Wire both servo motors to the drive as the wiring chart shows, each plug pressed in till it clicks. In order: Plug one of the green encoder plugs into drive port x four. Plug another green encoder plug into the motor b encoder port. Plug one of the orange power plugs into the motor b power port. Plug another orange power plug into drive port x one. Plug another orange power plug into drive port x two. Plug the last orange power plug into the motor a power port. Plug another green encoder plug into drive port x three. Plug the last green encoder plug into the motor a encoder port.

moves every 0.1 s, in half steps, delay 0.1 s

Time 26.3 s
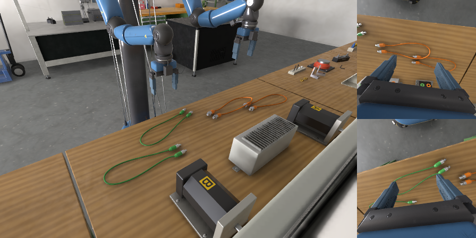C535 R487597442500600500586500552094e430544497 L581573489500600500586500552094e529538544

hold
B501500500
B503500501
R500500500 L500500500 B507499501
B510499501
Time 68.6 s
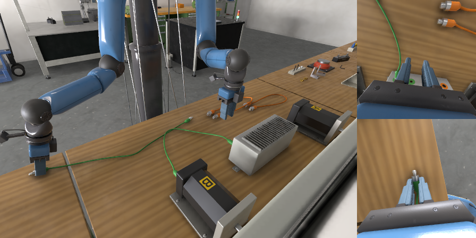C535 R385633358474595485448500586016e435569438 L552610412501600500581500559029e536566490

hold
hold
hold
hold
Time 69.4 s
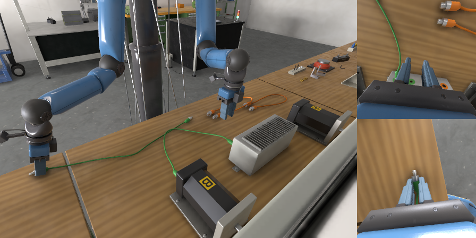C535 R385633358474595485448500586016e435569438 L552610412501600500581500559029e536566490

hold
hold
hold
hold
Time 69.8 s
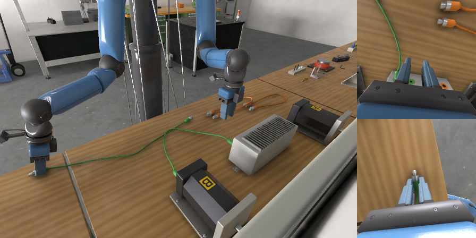C535 R385633358474595485448500586016e435569438 L552610412501600500581500559029e536566490

hold
hold
hold
hold
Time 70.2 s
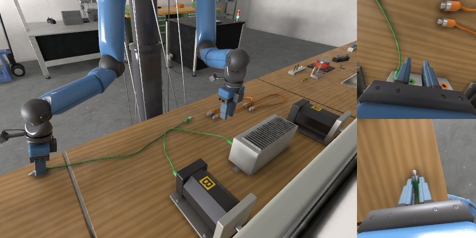C535 R385633358474595485448500586016e435569438 L552610412501600500581500559029e536566490

hold
hold
hold
hold
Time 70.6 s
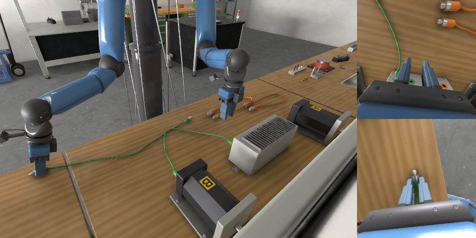C535 R385633358474595485448500586016e435569438 L552610412501600500581500559029e536566490

hold
hold
hold
hold
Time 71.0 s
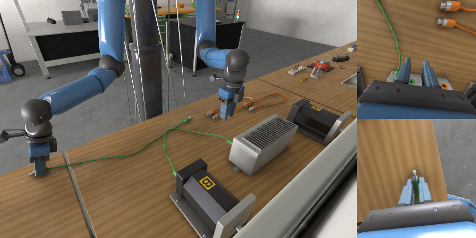C535 R385633358474595485448500586016e435569438 L552610412501600500581500559029e536566490

hold
hold
hold
hold
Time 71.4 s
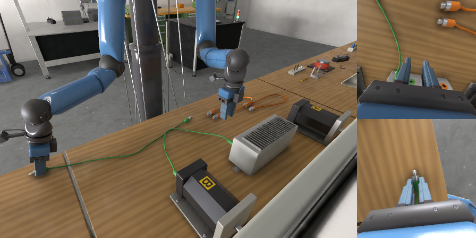C535 R385633358474595485448500586016e435569438 L552610412501600500581500559029e536566490

hold
hold
hold
hold
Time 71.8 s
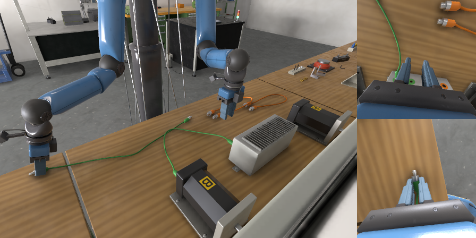C535 R385633358474595485448500586016e435569438 L552610412501600500581500559029e536566490

hold
hold
hold
hold
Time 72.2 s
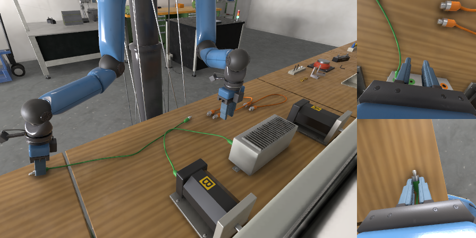C535 R385633358474595485448500586016e435569438 L552610412501600500581500559029e536566490

hold
hold
hold
hold
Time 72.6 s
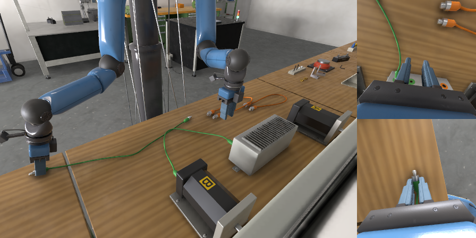C535 R385633358474595485448500586016e435569438 L552610412501600500581500559029e536566490

hold
hold
hold
hold
